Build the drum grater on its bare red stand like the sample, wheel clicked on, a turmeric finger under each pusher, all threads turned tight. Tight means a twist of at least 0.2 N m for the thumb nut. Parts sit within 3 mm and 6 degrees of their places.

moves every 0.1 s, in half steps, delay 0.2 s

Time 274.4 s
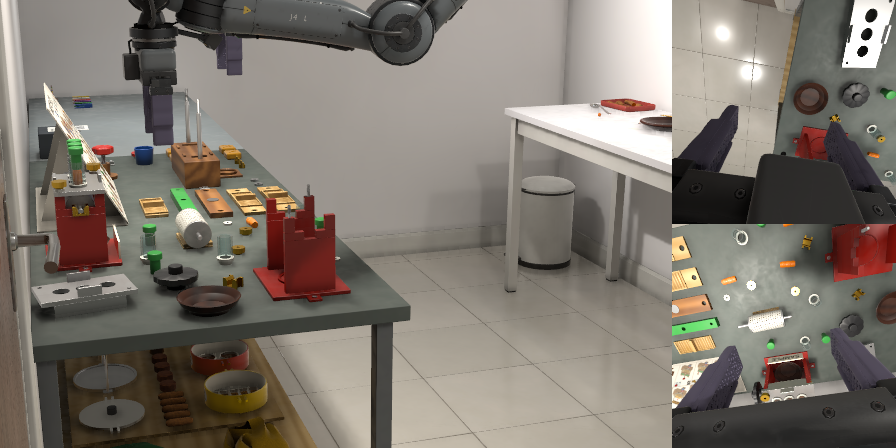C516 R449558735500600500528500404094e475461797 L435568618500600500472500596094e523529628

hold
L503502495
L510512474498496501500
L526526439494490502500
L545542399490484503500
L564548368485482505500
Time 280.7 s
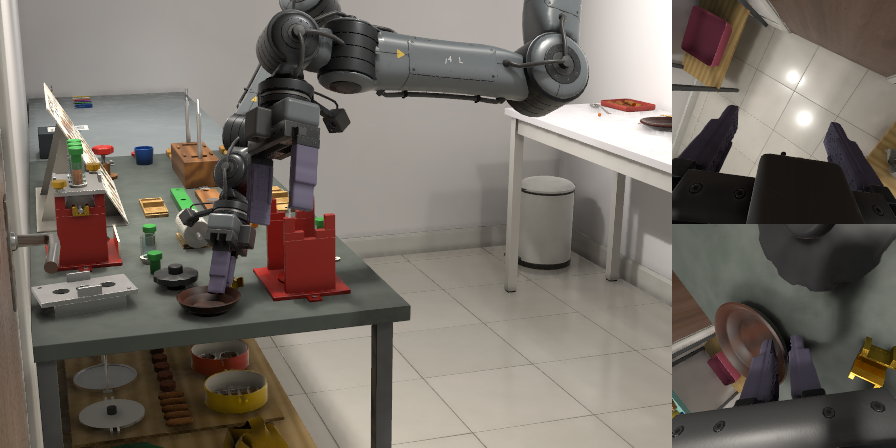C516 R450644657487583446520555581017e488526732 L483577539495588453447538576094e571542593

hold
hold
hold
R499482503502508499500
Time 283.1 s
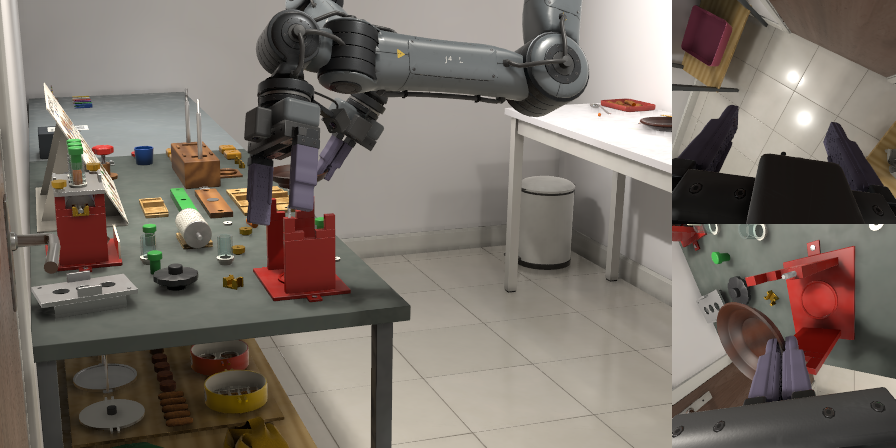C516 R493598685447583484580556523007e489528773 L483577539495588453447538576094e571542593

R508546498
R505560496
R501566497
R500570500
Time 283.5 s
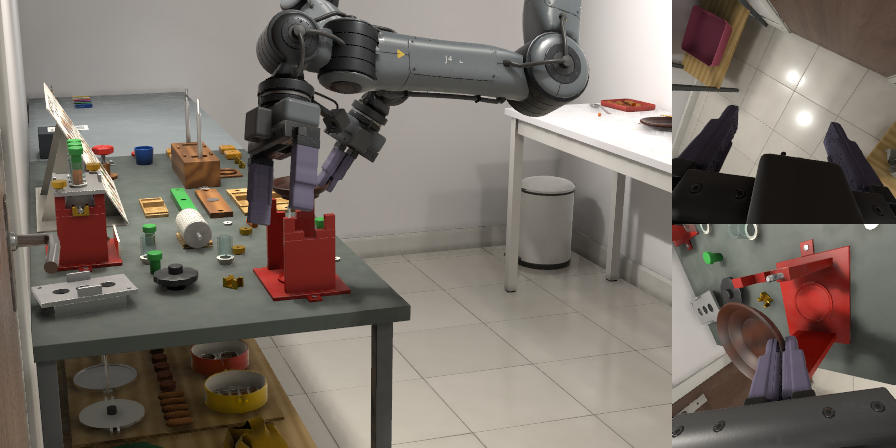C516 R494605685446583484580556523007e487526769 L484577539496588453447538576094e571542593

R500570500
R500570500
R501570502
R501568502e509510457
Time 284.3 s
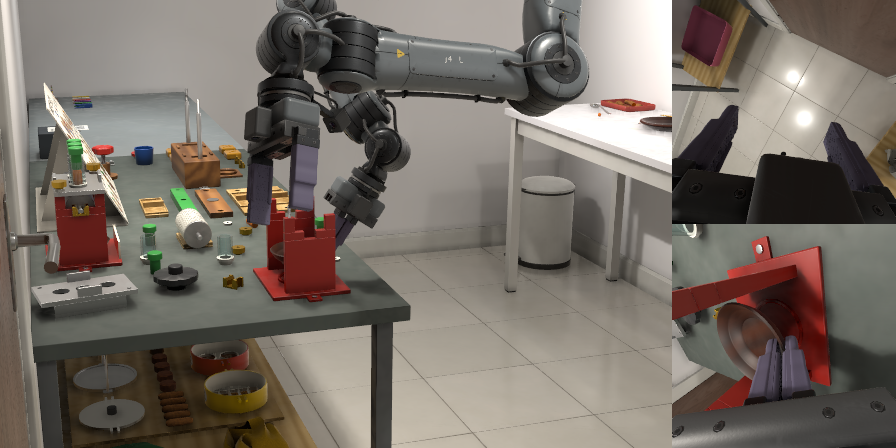C516 R494635685446583484580556523007e486528750 L483577539495588453447538576094e571542593

R500518500
R500518500
R500516500
R500508500
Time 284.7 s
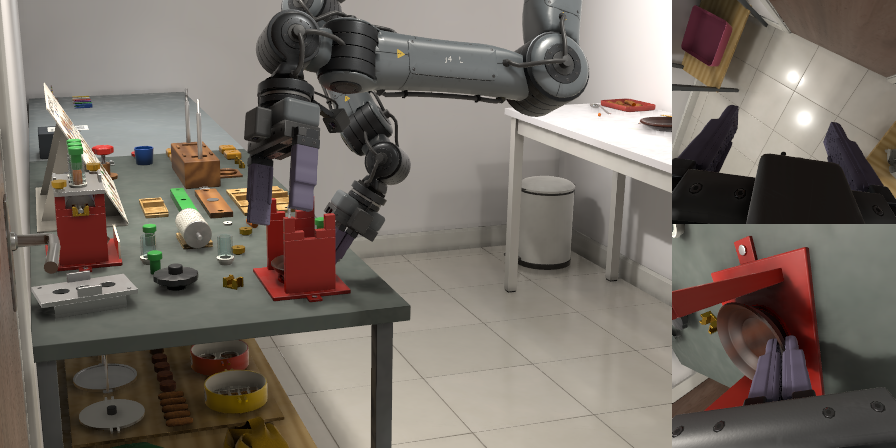C516 R494640685447583484580556523007e489530747 L483577539495588453447538576094e571542593

hold
hold
R500502500499500498511
hold
hold
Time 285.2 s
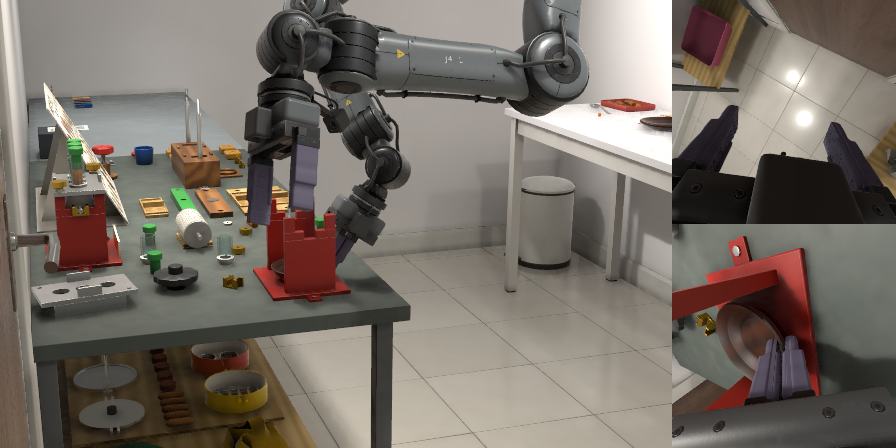C516 R494642685446583484580556523007e489531746 L483577539495588453447538576094e571542593

hold
hold
R500500500
hold
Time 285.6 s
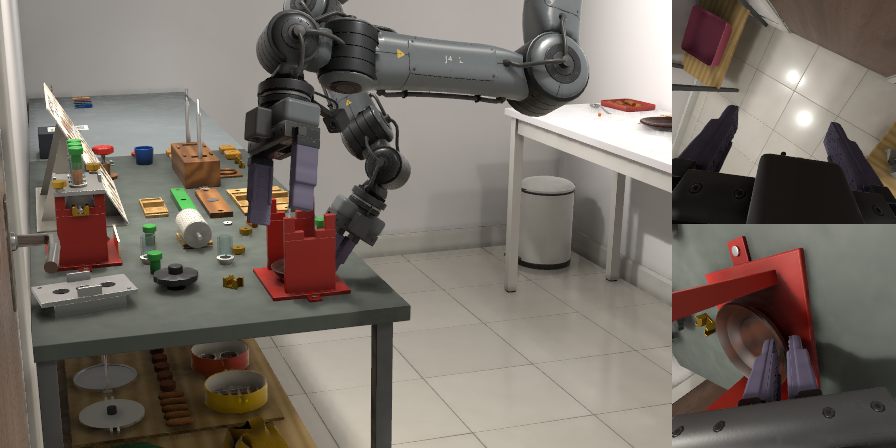C516 R494642685446583484580556523018e489531746 L483577539495588453447538576094e571542593

hold
R511482503
R522462510500500500521
R526448527502498499500
R524442547504494494500
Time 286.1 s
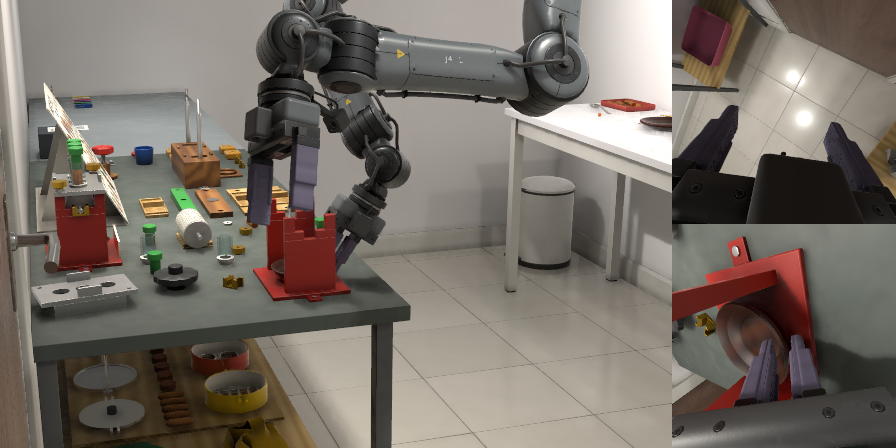C516 R496639685447583484580556523018e488529748 L483577539495588453447538576094e571542593

R520448573510488484500
R518458593513482477500e465450591
R513462603515478476500e468438595
R504460602515478476500e483438609
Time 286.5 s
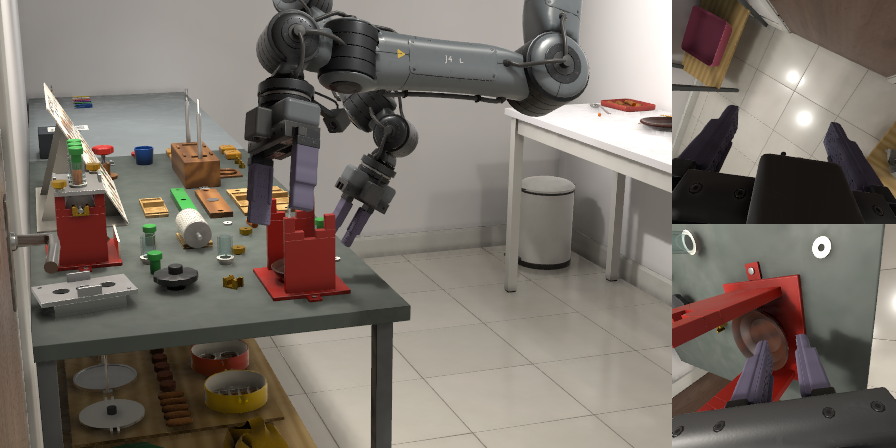C516 R501628698455588485583547530039e481521764 L484577539495588453447538576094e571542593

R477456590514478472500e498436616
R448452572516476472500e494430590
R419452543517476474500e480430540
R404458515515480474500e471438501
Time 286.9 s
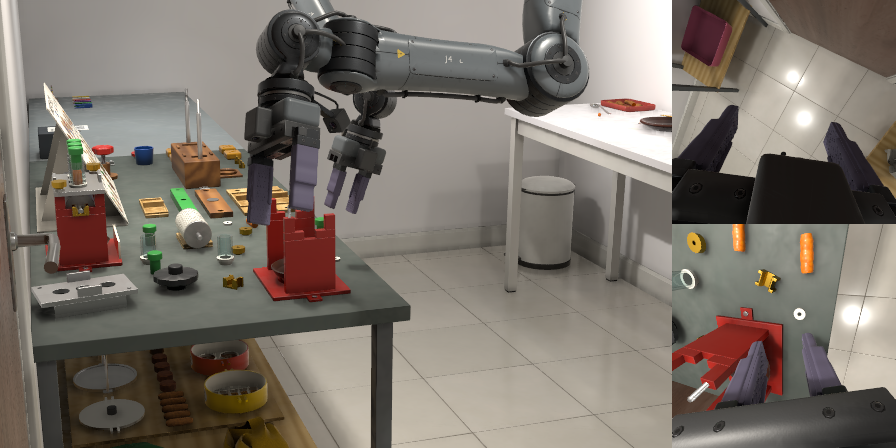C516 R501620716473595488583530547039e479511781 L484577540495588453447538576094e571542593

R401462499513482477500e469450476 L499498498
R407466492513484481500e470458466
R430476493510488486500e477472468
R454484494506494492500e486484475
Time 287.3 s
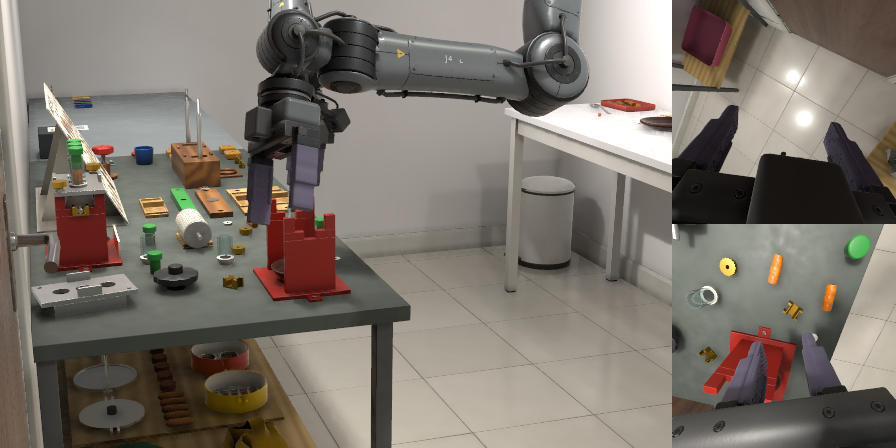C516 R482610722492600495578509562039e474497785 L483577539495588453447538576094e571542593

R479492499503498495500
hold
hold
hold
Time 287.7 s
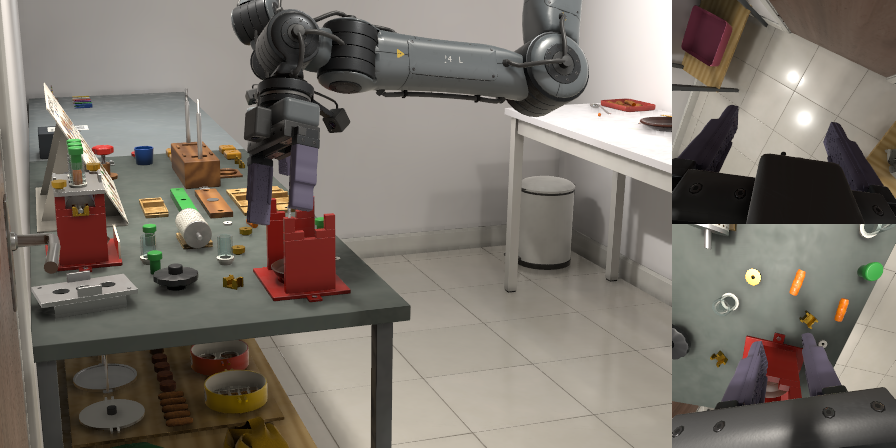C516 R470606721501600500575499567039e471492781 L483577539495588453447538576094e571542593

hold
B501500501
B505502510
B512505526
B520508544
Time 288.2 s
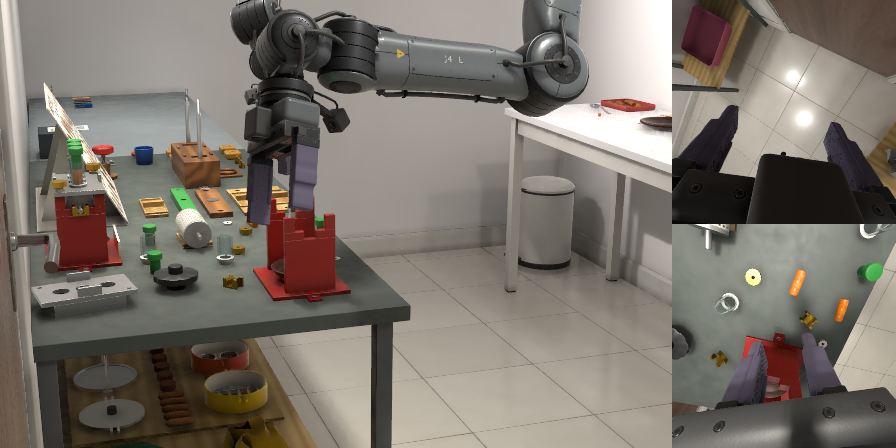C516 R470606721501600500574500567039e470492780 L484577539496588453447538576094e571542593

B525510556
B528511561
B528511560
B524510552
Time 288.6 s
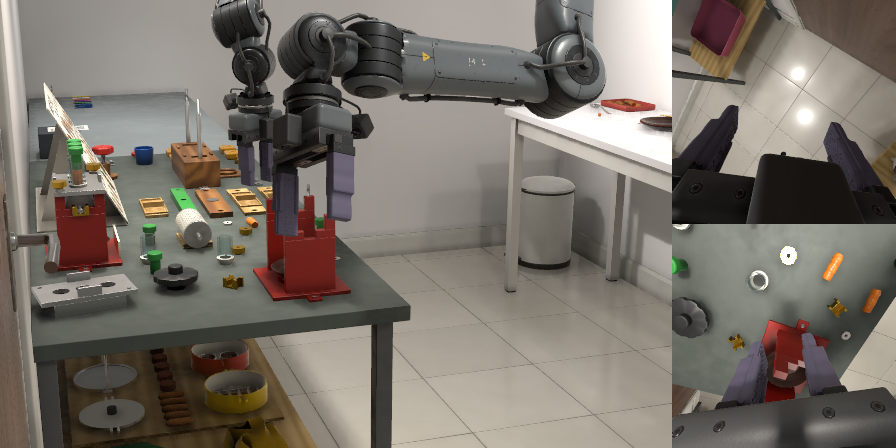C516 R462606703500600500566500575039e455492762 L496577525501588453438538569094e577542588

B517507538
B509504519
hold
hold
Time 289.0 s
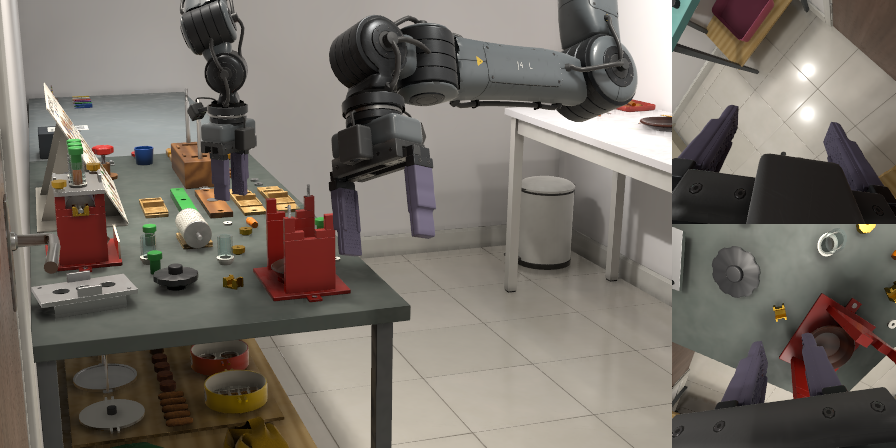C516 R454606677500600500553500584039e437492735 L516577506508588454428538558094e585542582

hold
R500500498
hold
hold
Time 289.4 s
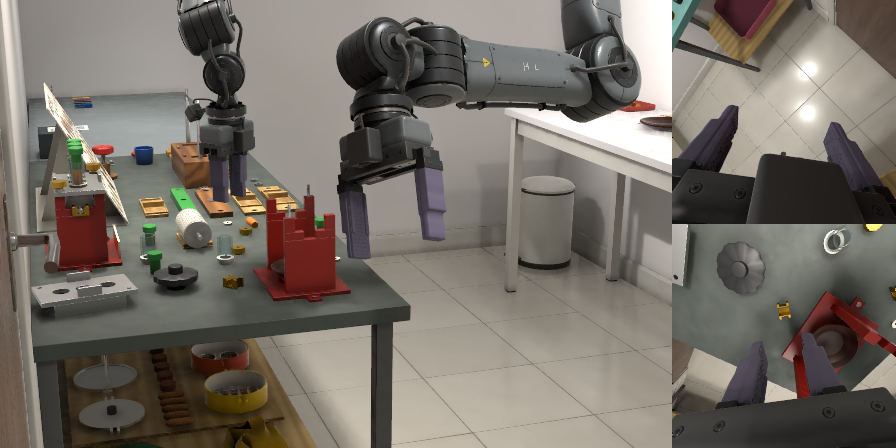C516 R454606677500600500553500585039e437492734 L517577506509588454428538558094e586542582

R500504500
R500520500
R500542500
R502570502
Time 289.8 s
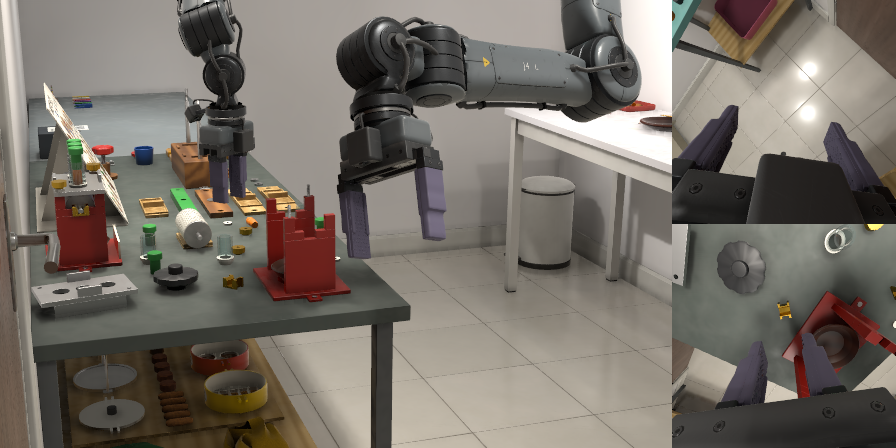C516 R453608676500600500553500585039e437494733 L517577506509588454428538558094e586542582

R500590502
R502598502
R500594500500498502500e523550469
R500572500e519538473
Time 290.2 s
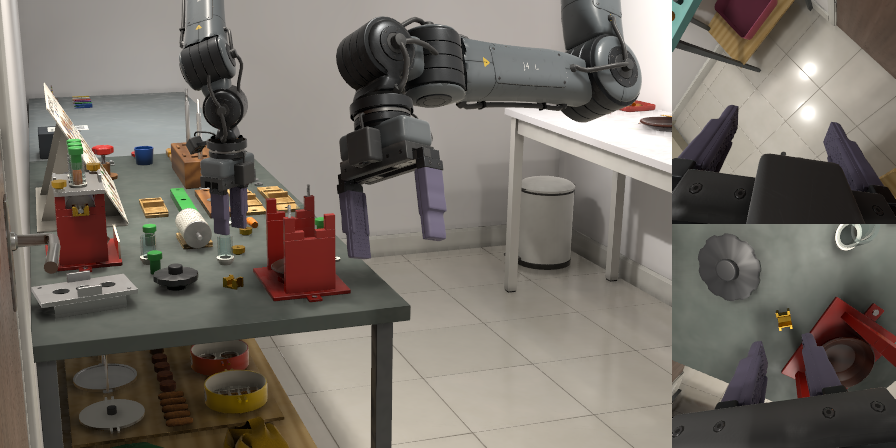C516 R454623677501600500553499585039e440501730 L517577506509588454428538558094e586542582

R500546500e516526486
R500522502e508512494
R500506500498500500500
hold
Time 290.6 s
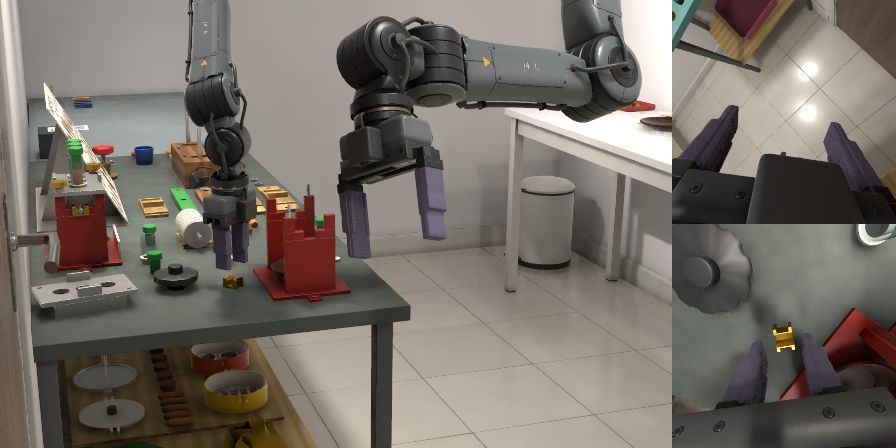C516 R454637677500600501552499585039e444510725 L517577506509588454428538558094e586542582

hold
hold
R502518500
R502536498500502500500
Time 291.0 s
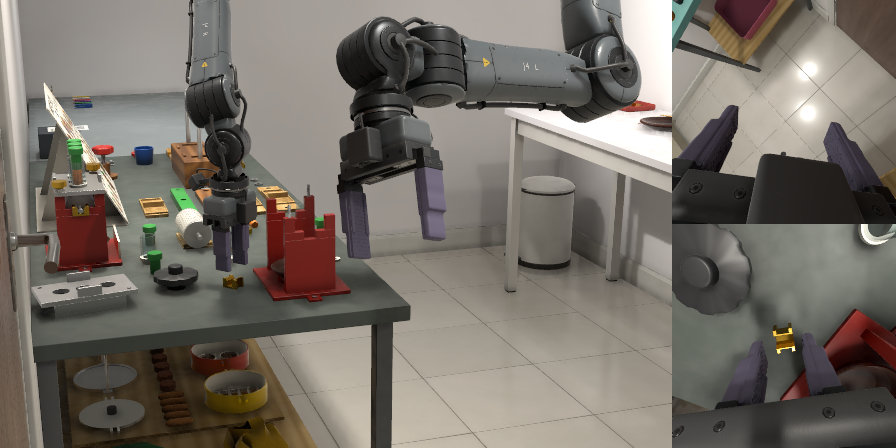C516 R454637677500600500552500585039e444511725 L517577506509588454428538558094e586542582

R504540498
R502534498500502500500
R500520500
R500506500
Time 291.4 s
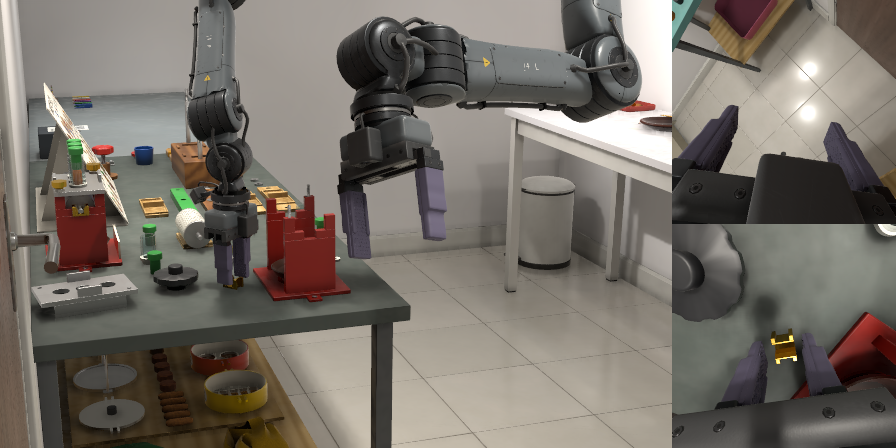C516 R454644676500600500553500585039e447515722 L517577506509588454428538558094e586542582

R500500500
R500500500500500500462
hold
hold
hold
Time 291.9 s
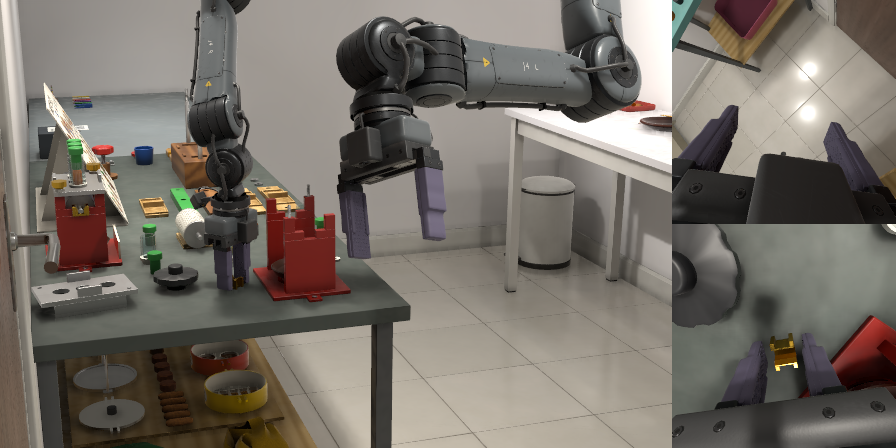C516 R454646676500600500553500585039e448516721 L517577506509588454428538558094e586542582

hold
hold
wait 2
R500478500500494500500
R500450500500486500500
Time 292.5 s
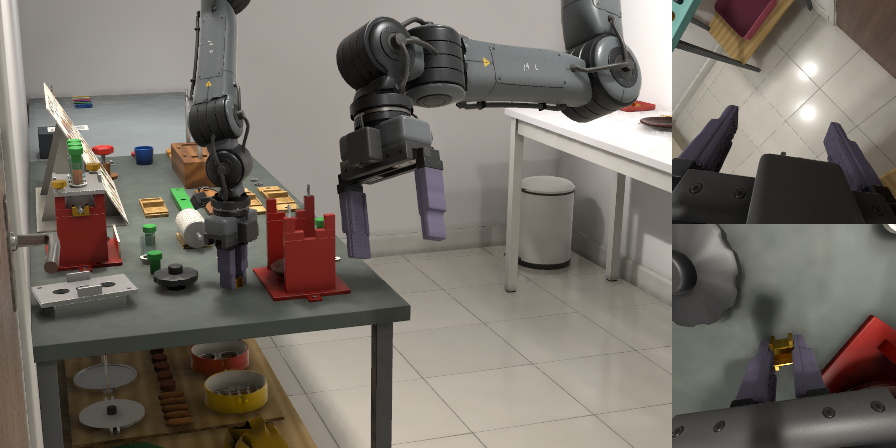C516 R454646676500600500553500585022e448516721 L517577506509588454428538558094e586542582

R498418500500480500500
R506398500500474500500e461428521
R528394493502468500500
R552400484502466500500
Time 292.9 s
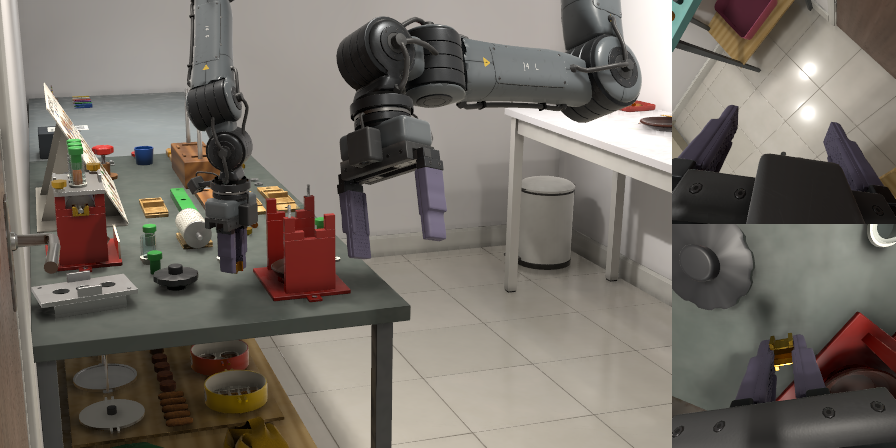C516 R454636676500600500545500589022e444510725 L517577506509588454428538558094e586542582

R573408476500468500500
R583416475500468498500
R587418473502468498500e495470452
R585422473502468500500e498470438
